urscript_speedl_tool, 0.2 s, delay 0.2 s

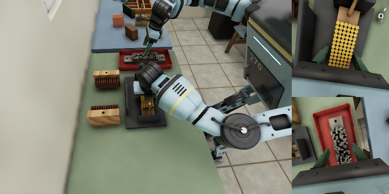R 18 503 724, -31 95 -2, -9 -1 100, 70. L 21 567 434, -3 95 30, 100 0 10, 73. Base. Camera 596, 3 80 60, 100 -4 0

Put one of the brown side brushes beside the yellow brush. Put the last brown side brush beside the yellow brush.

speedl(in_tool([0.018, -0.001, -0.030, 0.03, 0.10, 0.01]), a=5) # right
rq_move(94) # right
speedl(in_tool([0.033, 0.000, -0.108, 0.01, 0.00, -0.02]), a=5) # left
rq_move(87) # left
set_base([0.000, 0.000, 0.00])
